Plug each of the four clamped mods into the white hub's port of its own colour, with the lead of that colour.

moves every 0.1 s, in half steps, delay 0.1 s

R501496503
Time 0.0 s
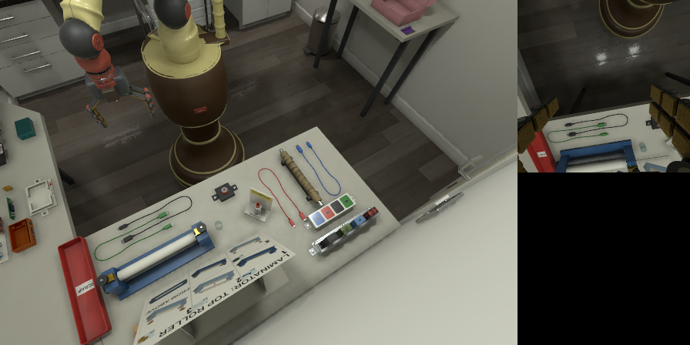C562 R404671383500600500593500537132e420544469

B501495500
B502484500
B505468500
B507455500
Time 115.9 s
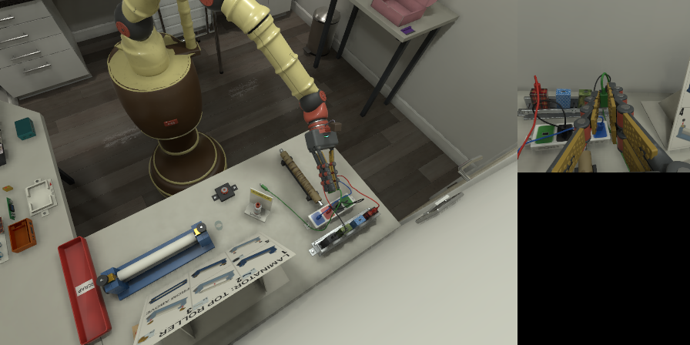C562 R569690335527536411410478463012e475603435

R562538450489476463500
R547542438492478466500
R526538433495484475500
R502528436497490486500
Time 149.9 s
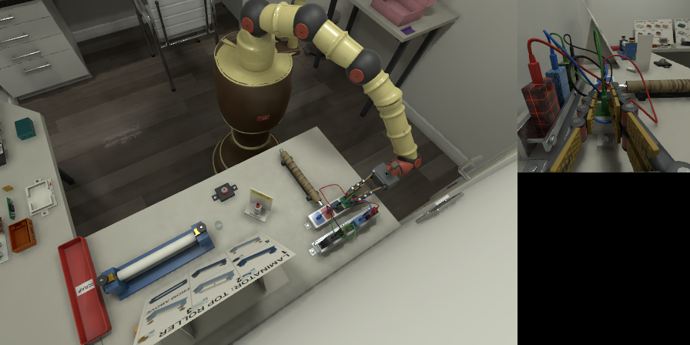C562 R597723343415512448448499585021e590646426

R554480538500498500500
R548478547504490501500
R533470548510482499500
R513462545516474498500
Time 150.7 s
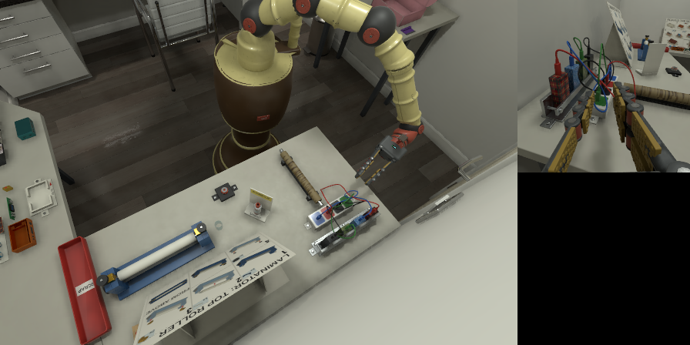C562 R606712360434524429425487565030e590615442

R485458540519472489500
R484456542520474485500
R482456541521474483500
R483454539521476480500
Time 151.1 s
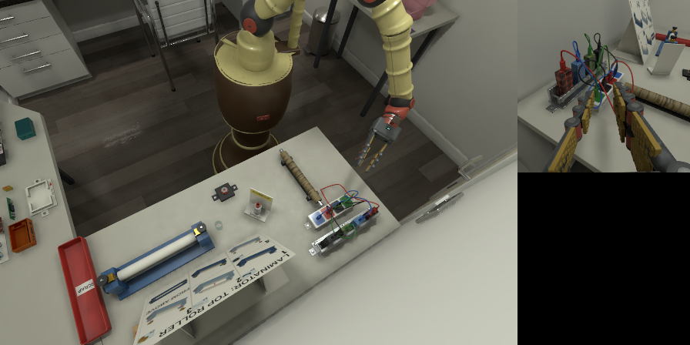C562 R603704368453540421412487546030e579591451

R483454539520480477500
R484456538521484473500
R484460535521488473500
R488472521514494483500
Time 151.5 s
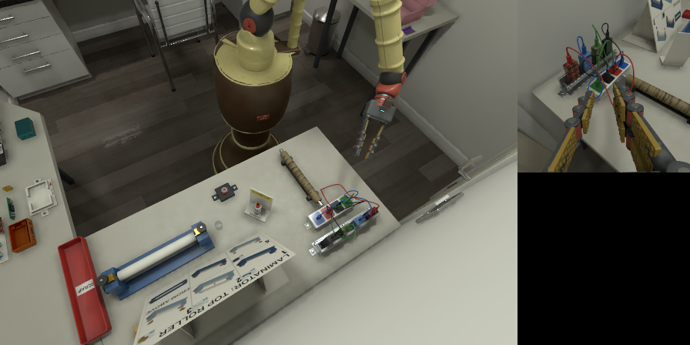C562 R600696376472557423405498532030e562572459

hold
R500498500
hold
hold
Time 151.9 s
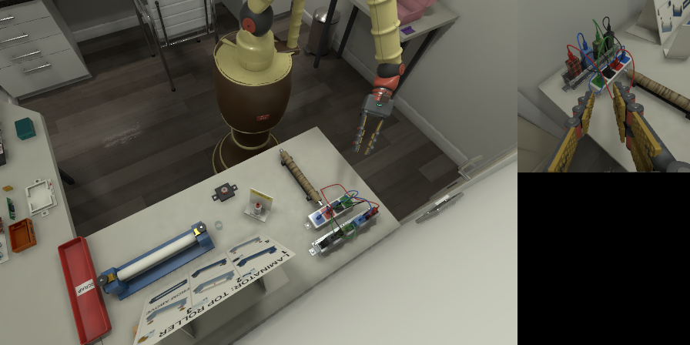C562 R600695377474560424405499532030e560570460

hold
R493494503
R495496504
hold
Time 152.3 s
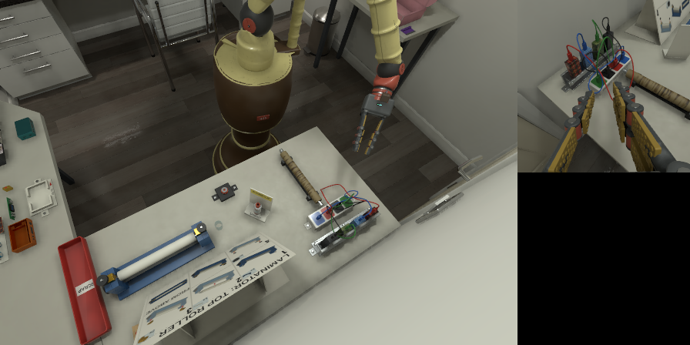C562 R599694377474560424405500532030e560569460

hold
hold
hold
hold
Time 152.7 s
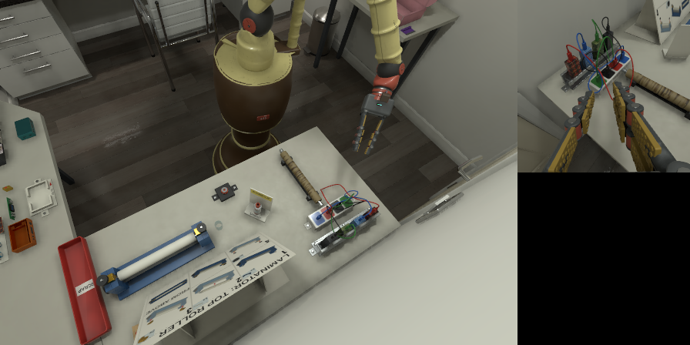C562 R599694377474560424405500532030e560569460

hold
hold
hold
hold
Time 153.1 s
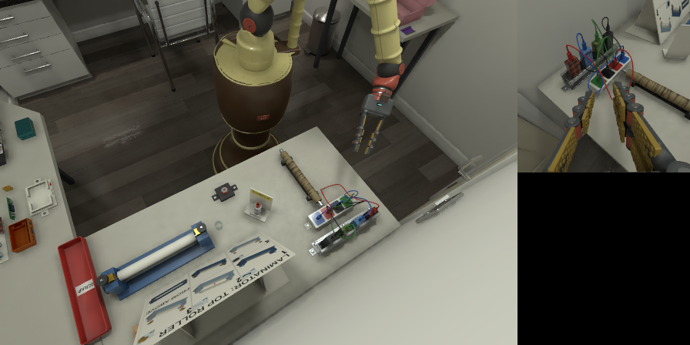C562 R599694377474560424405500532030e560569460

done
